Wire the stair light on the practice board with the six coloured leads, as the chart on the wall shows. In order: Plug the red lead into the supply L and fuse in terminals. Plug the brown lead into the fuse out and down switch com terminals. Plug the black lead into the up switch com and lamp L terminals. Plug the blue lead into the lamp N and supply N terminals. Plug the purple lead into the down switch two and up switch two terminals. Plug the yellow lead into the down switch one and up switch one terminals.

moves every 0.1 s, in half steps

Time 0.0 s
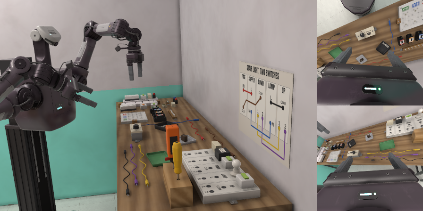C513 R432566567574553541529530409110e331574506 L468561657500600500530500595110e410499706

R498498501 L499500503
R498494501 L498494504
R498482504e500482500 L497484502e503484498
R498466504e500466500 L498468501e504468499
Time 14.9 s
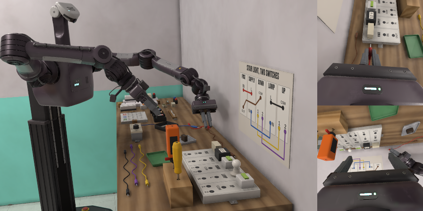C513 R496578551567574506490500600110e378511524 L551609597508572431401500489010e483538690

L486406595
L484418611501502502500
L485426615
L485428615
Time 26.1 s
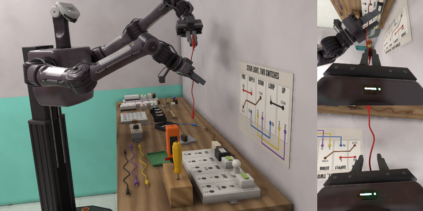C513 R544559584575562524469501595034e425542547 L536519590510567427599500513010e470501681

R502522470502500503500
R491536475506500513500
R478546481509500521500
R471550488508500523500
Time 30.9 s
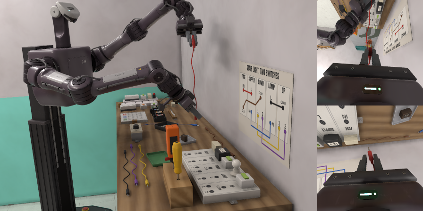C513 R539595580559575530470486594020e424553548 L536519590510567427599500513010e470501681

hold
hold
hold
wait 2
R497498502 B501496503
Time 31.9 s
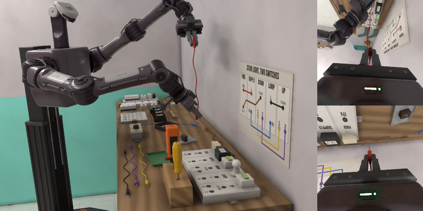C513 R540595581558575532466486593011e427553544 L537519591513567427599500517010e467501678

B506463530
B506458534
B507453539
B508448543
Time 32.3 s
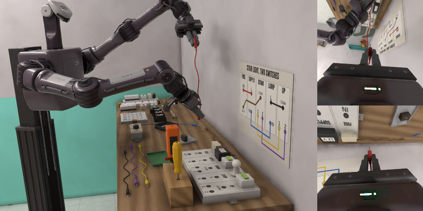C513 R542595581554575538457486589011e434553532 L539519590520567429596500527010e460501670

B509444546
B510441548
B511438551
B511436552
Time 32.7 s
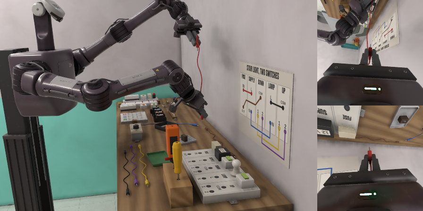C513 R546595581548575546444486582011e446553517 L540519590531567433591500541010e451501658

B511435553
B511434554
B512434555
B511435553
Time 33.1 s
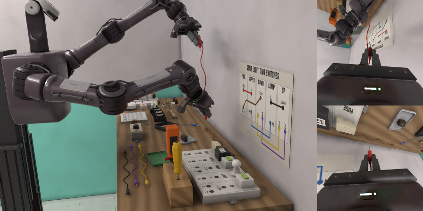C513 R549595582540575553431486571011e461553503 L543519590541567439583500556010e443501642

B511437551
B510440550
B510443548
B508447544
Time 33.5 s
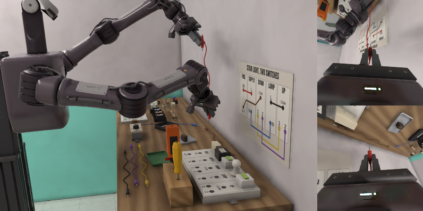C513 R553595584531575559421486560011e478553492 L545519590550567446573500568010e439501627

B508450540
B507455536
B506461532
B505467527
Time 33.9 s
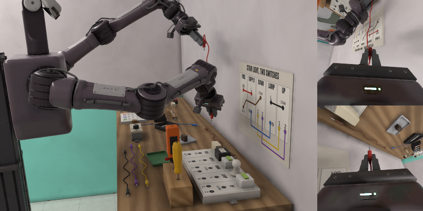C513 R555595585524575562415486551011e491553485 L547519590556568452565500576010e437501615

B504473523
B502480517
B501486511
B501493506
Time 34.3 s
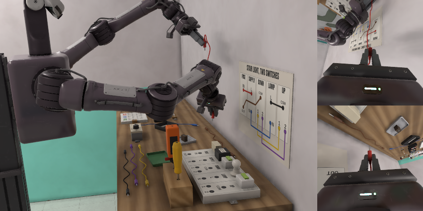C513 R556595586521575563412486546011e498553483 L548519591559567455561500579010e436501609

hold
hold
hold
hold
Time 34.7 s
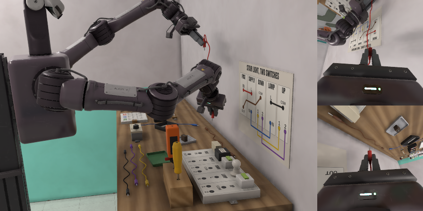C513 R556595586521575563412486546011e498553483 L548519592559567455561500579010e436501609

hold
hold
hold
hold
R496498498
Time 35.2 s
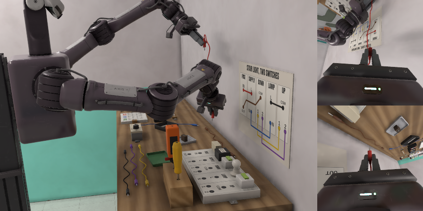C513 R556595586521575563412486545011e498553483 L548519591559567455561500579010e436501609

R494498494500498500500 L492508496
R494500487501496502500 L489522491501498504500
R487502473503488508500 L482550483499494513500
R480504456503482512500 L475580473500490519500
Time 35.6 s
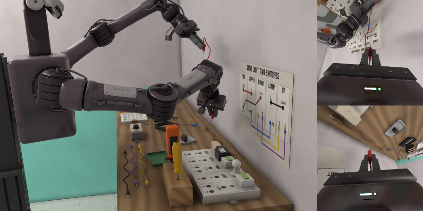C513 R555595584518575564411485543011e498554480 L547523590558569456560501580010e436504612

R478506441505476516500 L469602468501488523500
R473506437507474517500 L466612463500486526500
R470506433507472517500 L465616461500484526500
R470506433507472517500e503478483 L466616463503484527500
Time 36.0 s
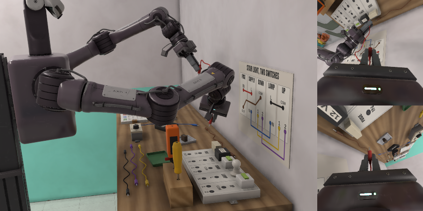C513 R550597570494573569407471523011e499554473 L540549582547580463548512587010e436514620

R472506432507472517500e506466487 L465616465503484527500e514532500
R472506432507472517500e506462501 L464616464502484525500e514522496
R470506433508474516500e507464510 L465614465504482524500e518530488
R470504433508474516500e505458526 L468612466504482524500e527538480
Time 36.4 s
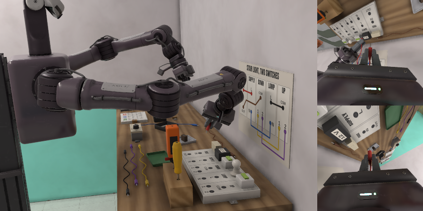C513 R545599557474567569409460504011e500548469 L534571575537588469536517592010e438521620

R472506439508476516500e503456541 L470604469504484521500e525538476
R476504449507480514500e501460545 L472594473505486518500
R477506458507482510500e500472533 L477586477504488517500
R477512469506486508500e499486517 L484578479503490512500
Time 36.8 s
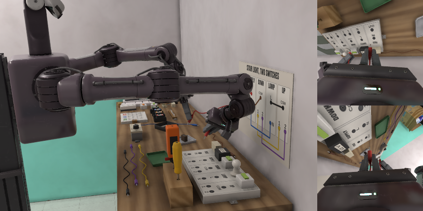C513 R541600544454558567415450485011e500540475 L528596568524594476520519596010e443529616

R478528485505490504500e499504496 L496566486504492502500
R483540504504496492500e500524478 L509554492503496491500
R487548513505500478500e497538449 L518550495503500476500
R492548520506502462500 L523548499502502460500e478554539
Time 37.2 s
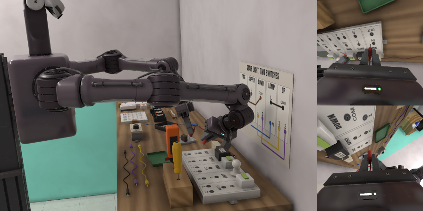C513 R539609543454559567413455479011e500543467 L530610566531593480518515597010e444536616

R497544521509502451500 L525544498504502452500
R502540521506502448500 L525538498506500448500
R502536518505502453500 L521534498507500452500
R500528514503500465500 L514528500505500463500
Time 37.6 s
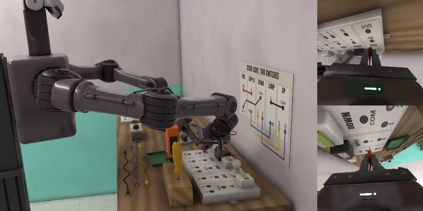C513 R539618547478568570403490478011e496552451 L536620565561577484522503598010e437547625

R499518510500500478500 L510516501502498477500
R499510506 L504508502
R497504502501500497500 L499504503501500497500
L498500501
